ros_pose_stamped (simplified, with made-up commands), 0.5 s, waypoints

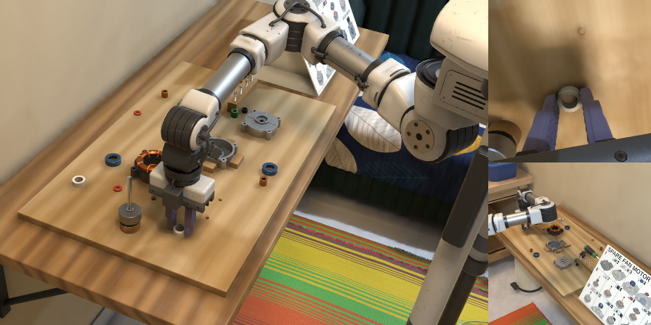R 566 303 38, 0 0 -100, -97 -23 0, 25. Base. Camera -33 1008 898, 44 -66 -60, -79 -61 9
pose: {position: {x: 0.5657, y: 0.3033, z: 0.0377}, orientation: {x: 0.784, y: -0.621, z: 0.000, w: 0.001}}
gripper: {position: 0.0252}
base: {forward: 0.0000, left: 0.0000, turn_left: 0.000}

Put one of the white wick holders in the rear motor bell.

pose: {position: {x: 0.5724, y: 0.2883, z: 0.0626}, orientation: {x: 0.784, y: -0.621, z: 0.000, w: 0.000}}
gripper: {position: 0.0000}
base: {forward: 0.0001, left: 0.0000, turn_left: 0.000}
